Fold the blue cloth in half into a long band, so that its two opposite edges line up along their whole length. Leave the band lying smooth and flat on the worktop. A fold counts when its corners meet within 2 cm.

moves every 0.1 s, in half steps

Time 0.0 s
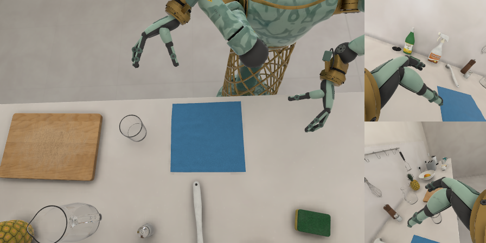C571 R467642334495543410400502506081t513490603i518589604m503590605e528652344 L563688313415542469463493593080t513510603i518411604m503411605e629631358

R500500504 L500500502
R498500502
R494498501494502497500
R488494499485504490500
R479492496478504484500
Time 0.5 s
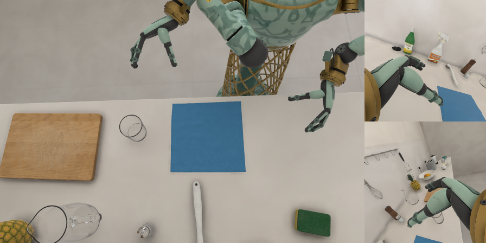C571 R466642333495539408400506507081t513490603i518589604m503590605e527651344 L563688313415542470463493593080t513510603i518411604m503411605e629632358

R471490493469506477500
R463488492460510470500
R457488491450510463500e491482505
R451488489441510456500e491478507
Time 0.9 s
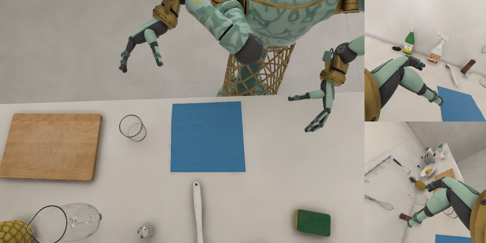C571 R458638331495510401405530507081t513490603i518589604m503590605e524647344 L563688313415542470463493593080t513510603i518411604m503411605e629631358

R447488492432512447500
R441492495425512438500
R439498497416510429500
R437508499407510422500
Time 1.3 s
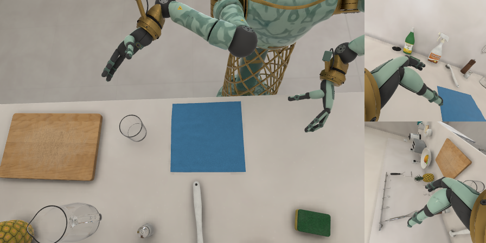C571 R444635329480459411428568484081t513490603i518589604m503590605e519641346 L563688313415542470463493593080t513510603i518411604m503411605e629632358

R440518501402508412500
R446532500397506405500
R453546497390504400500
R465558492387502394500e482474518
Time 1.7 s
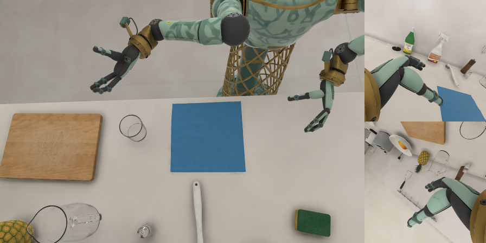C571 R430641330435435462478565427081t513490603i518589604m503590605e514634351 L563688313415542470463493593080t513510603i518411604m503411605e629632358

R480570484385500390500e484474520
R497578474383498388500e485474524
R518580462385498388500e485474526
R539578451389498388500e485474526
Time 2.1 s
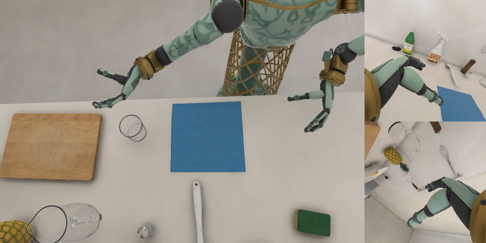C571 R427660325400494499502484401081t513490603i518589604m503590605e511629356 L563688313415542470463493593080t513510603i518411604m503411605e629632358

R558568443393498389500e487476526
R573556437399500393500e487478526
R585542436406502396500e487480526
R594528439417502403500e489484525
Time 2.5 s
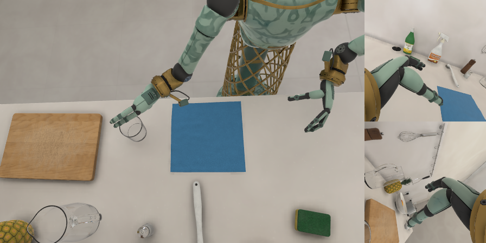C571 R443675310426562475461430441081t513490603i518589604m503590605e508623362 L563688313415542469463493593080t513510603i518411604m503411605e629631358

R594514445427502410500e491486523
R591502454437502419500e492488519
R584496462448502429500e492490515
R571492470459500440500e493494513
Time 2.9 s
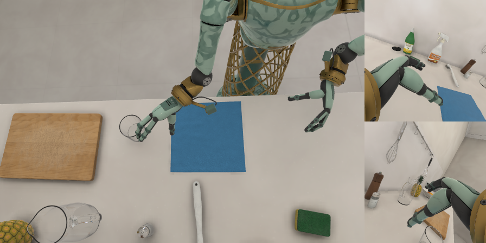C571 R464677297470574440419447475081t513490603i518589604m503590605e507620368 L563688313415542470463493593080t513510603i518411604m503411605e629631358

R556490480471500453500
R541490487480500466500
R523494493488500481500
R510498499495500492500
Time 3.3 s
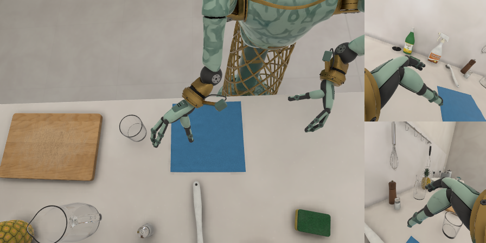C571 R475675292489568428407467483081t513490603i518589604m503590605e506619370 L563688313415542470463493593080t513510603i518411604m503411605e629632358

hold
hold
hold
hold
R501500506
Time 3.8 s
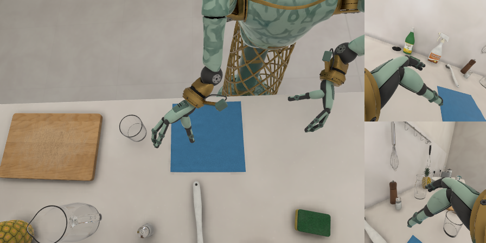C571 R475675292489568427407468483081t513490603i518589604m503590605e506619370 L563688313415542470463493593080t513510603i518411604m503411605e629632358

R501498508
hold
R500500504
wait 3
Li499500500m500510501
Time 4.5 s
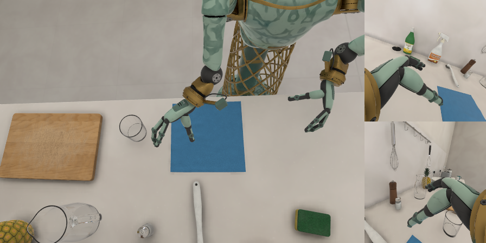C571 R475675293489568428407467483081t513490603i518589604m503590605e506618371 L563688313415542470463493593080t513510603i518411604m503411605e629632358

Li497500500m500536490
Li496500500m501550470
Li496500500m502539462
Lm502519469
